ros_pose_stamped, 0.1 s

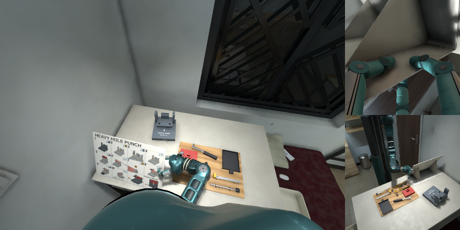R 351 -81 146, 29 77 -56, -94 12 -33, 16, tips 0 -22 152, 19 11 153, -3 2 147. Base. Head -26 50. Camera 100 -37 902, 57 -28 -77, -44 -90 0
pose: {position: {x: 0.3511, y: -0.0807, z: 0.1455}, orientation: {x: -0.640, y: 0.611, z: 0.182, w: 0.430}}
gripper: {position: 0.0159}
thumb: {thumb_x: 0.0000, thumb_y: -0.0224, thumb_z: 0.1525}
index: {index_x: 0.0195, index_y: 0.0113, index_z: 0.1527}
middle: {middle_x: -0.0033, middle_y: 0.0019, middle_z: 0.1465}
base: {forward: 0.0000, left: 0.0000, turn_left: 0.000}
head: {pan: -0.461, tilt: 0.874}

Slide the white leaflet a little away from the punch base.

pose: {position: {x: 0.3337, y: -0.0531, z: 0.1455}, orientation: {x: -0.607, y: 0.643, z: 0.159, w: 0.439}}
gripper: {position: 0.0164}
thumb: {thumb_x: 0.0000, thumb_y: -0.0193, thumb_z: 0.1525}
index: {index_x: 0.0175, index_y: 0.0103, index_z: 0.1517}
middle: {middle_x: 0.0069, middle_y: -0.0036, middle_z: 0.1385}
base: {forward: 0.0001, left: 0.0000, turn_left: 0.000}
